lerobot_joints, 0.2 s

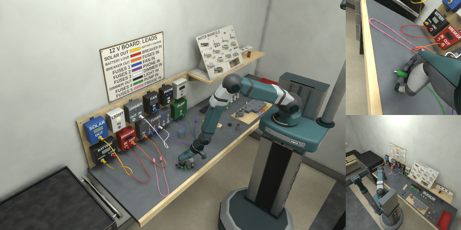R joints 43 62 106 -22 8, 467 -347 839, 3 9 -100, 65 -76 -5, 11, tips 18 28 106, 17 65 108, 7 44 74. Torso joints 777. Base. Camera 1275 307 1951, -60 -56 -57, -68 73 0
{"j1.pos": 42.6, "j2.pos": 61.7, "j3.pos": 106.0, "j4.pos": -21.8, "j5.pos": 8.1, "grip.pos": 12, "thumb_x.pos": 17.5, "thumb_y.pos": 28.3, "thumb_z.pos": 106.3, "index_x.pos": 17.4, "index_y.pos": 65.4, "index_z.pos": 107.7, "middle_x.pos": 6.7, "middle_y.pos": 43.7, "middle_z.pos": 74.4, "t1.pos": 777.5, "forward.pos": 0.0, "left.pos": 0.0, "turn_left.pos": 0.0}

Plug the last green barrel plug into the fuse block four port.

{"j1.pos": 42.4, "j2.pos": 62.5, "j3.pos": 105.4, "j4.pos": -21.9, "j5.pos": 8.4, "grip.pos": 12, "thumb_x.pos": 17.5, "thumb_y.pos": 28.3, "thumb_z.pos": 106.3, "index_x.pos": 17.3, "index_y.pos": 65.2, "index_z.pos": 107.7, "middle_x.pos": 6.6, "middle_y.pos": 43.7, "middle_z.pos": 74.6, "t1.pos": 777.5, "forward.pos": -0.1, "left.pos": 0.0, "turn_left.pos": 0.0}
